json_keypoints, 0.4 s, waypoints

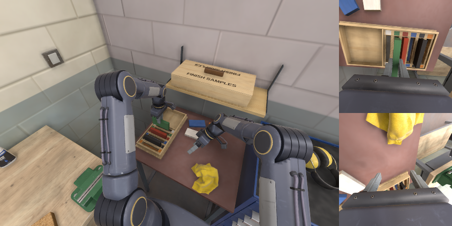R 469 126 99, -35 44 -83, -91 6 42, 81. L 526 370 138, 0 0 -100, -100 1 0, 15. Base. Camera 46 42 777, 62 34 -71, 48 -88 0
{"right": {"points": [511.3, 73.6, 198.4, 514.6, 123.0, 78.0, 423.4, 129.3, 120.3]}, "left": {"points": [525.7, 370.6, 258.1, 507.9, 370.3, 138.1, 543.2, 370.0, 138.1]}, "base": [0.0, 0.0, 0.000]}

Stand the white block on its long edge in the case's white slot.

{"right": {"points": [543.1, 85.8, 182.9, 576.3, 131.4, 65.7, 476.6, 128.6, 79.6]}, "left": {"points": [525.4, 369.7, 252.9, 515.5, 369.6, 132.8, 535.8, 369.4, 132.9]}, "base": [0.0, 0.1, 0.000]}
